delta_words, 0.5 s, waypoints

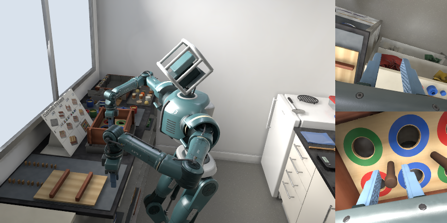R -300 905 1592, 0 100 1, 4 -1 100, 37. L -159 752 889, 0 100 0, -4 0 -100, 34. Base. Camera 1838, 3 44 90, 100 -6 0

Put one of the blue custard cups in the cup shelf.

R left 23 up 65 away 34 cw 2 open 37 L right 0 B500500500
